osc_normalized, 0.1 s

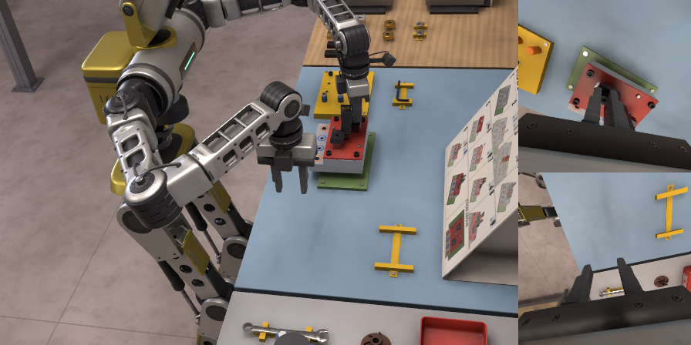R 395 -280 1079, 0 0 -100, 100 0 0, 40. L 483 72 999, 0 0 -100, 28 -96 0, 12. Base. Camera 670 -1291 2017, -24 72 -65, 97 22 -12

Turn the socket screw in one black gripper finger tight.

[0.000, 0.000, 0.000, 0.000, 0.000, 0.000, 0.27, 0.000, -0.004, 0.000, -0.003, 0.000, -0.090, 1.00, 0.000, 0.000, 0.000]
